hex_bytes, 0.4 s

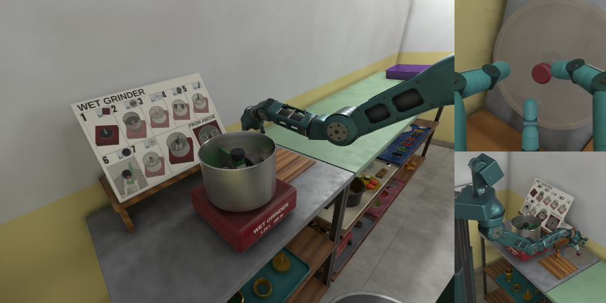R 44 437 904, -21 88 43, 39 48 -79, 52, tips 0 -34 152, 30 17 152, -30 17 153. Base. Camera 514, -6 49 87, 99 12 0

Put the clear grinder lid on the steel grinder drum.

80C816820800800800A6E800800800800800800800800800800800800
